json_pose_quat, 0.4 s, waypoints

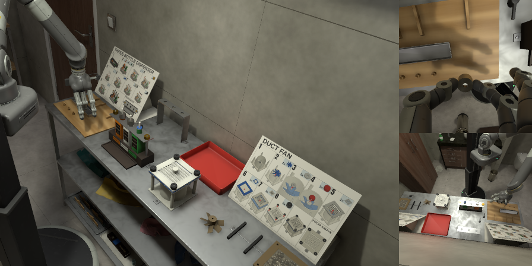R 518 -75 118, 1 0 -100, -77 -64 0, 25, tips 0 -26 175, 30 94 176, 0 22 178, -30 95 176. Base. Camera -779 -708 978, 82 2 -57, 11 -99 13
{"arm": {"position": [0.518, -0.075, 0.118], "rotation": [0.000, -0.905, 0.425, -0.004], "gripper": 0.025, "thumb": [0.000, -0.026, 0.175], "index": [0.030, 0.094, 0.176], "middle": [0.000, 0.022, 0.178], "ring": [-0.030, 0.095, 0.176]}, "base": [0.000, 0.000, 0.000]}

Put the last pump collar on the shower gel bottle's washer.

{"arm": {"position": [0.488, -0.132, 0.176], "rotation": [-0.001, -0.987, 0.161, 0.000], "gripper": 0.011, "thumb": [0.000, -0.011, 0.170], "index": [0.030, 0.095, 0.176], "middle": [0.000, -0.001, 0.169]}}
